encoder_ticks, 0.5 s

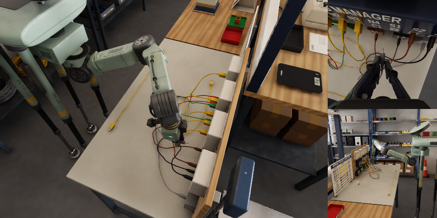R joints -19 114 85 76 -100 -103 -70, 787 -185 989, 15 14 -98, 21 -97 -11, 12. Torso joints 589. Base. Camera 882 -548 1664, -23 56 -79, 92 38 0
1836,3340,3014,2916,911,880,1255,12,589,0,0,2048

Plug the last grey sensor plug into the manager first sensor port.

1874,3303,3025,2838,964,918,1425,0,589,0,0,2048
